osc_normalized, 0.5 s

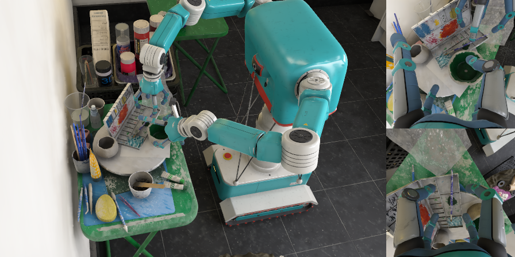R 570 37 111, 5 3 -100, -8 100 3, 76, tips 0 -45 123, 45 0 123, 0 45 123, -45 0 123. L 564 204 145, 48 -58 -66, -49 -80 35, 76, tips 0 46 123, 93 0 112, 0 -44 123, -93 0 112. Camera 725 1055 1123, -20 -64 -74, -97 24 7

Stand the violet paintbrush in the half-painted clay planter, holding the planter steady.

[0.005, 0.007, -0.034, 0.000, -0.009, 0.002, -0.22, 0.000, 0.000, 0.000, 0.000, 0.000, 0.000, 0.000, 0.000, 0.000, 0.000, 0.000, 0.000, 0.008, -0.006, -0.029, -0.007, -0.009, -0.006, -0.24, 0.000, 0.000, 0.000, 0.007, 0.000, -0.008, 0.000, 0.000, 0.000, 0.008, 0.000, 0.007]
